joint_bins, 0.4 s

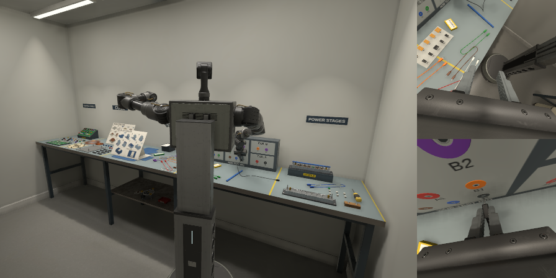R joints 73 12 -102 53 -48 -29 140, 722 -189 83, 49 -12 -86, -23 -97 0, 11. L joints 125 73 -116 102 -75 48 45, 429 401 411, -5 -65 -76, -99 -8 13, 44. Torso joints 917. Base. Camera -1076 -295 659, 95 22 -21, 23 -97 1

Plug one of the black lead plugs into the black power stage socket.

128 123 128 111 131 136 119 1 128 127 128 127 128 128 127 101 128 128 128 128
